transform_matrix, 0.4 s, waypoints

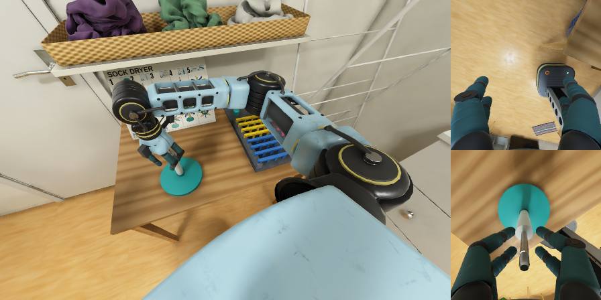R 426 -57 159, -1 -2 -100, -84 -54 2, 31, tips 18 -23 131, 19 24 131, -19 23 131, -19 -23 131. L 354 379 236, 0 0 -100, 0 -100 0, 112, tips 19 66 131, 19 -66 131, -19 -66 131, -19 66 131. Base. Head -38 54. Camera 111 -43 570, 46 -36 -81, -62 -79 0
right matrix: 0.542 -0.840 -0.013 0.426 -0.840 -0.541 -0.021 -0.057 0.010 0.022 -1.000 0.159; gripper: 0.031; thumb: 0.018 -0.023 0.131; index: 0.019 0.024 0.131; middle: -0.019 0.023 0.131; ring: -0.019 -0.023 0.131
left matrix: 1.000 0.001 -0.002 0.354 0.001 -1.000 -0.002 0.379 -0.002 0.002 -1.000 0.236; gripper: 0.112; thumb: 0.019 0.066 0.131; index: 0.019 -0.066 0.131; middle: -0.019 -0.066 0.131; ring: -0.019 0.066 0.131
base: 0.000 0.000 0.000
head: -0.663 0.943

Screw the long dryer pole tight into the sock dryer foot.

right matrix: 1.000 0.000 0.004 0.416 0.000 -1.000 -0.016 -0.075 0.004 0.016 -1.000 0.159; thumb: 0.018 -0.024 0.131
left matrix: 1.000 0.001 -0.002 0.354 0.001 -1.000 -0.001 0.379 -0.002 0.001 -1.000 0.236
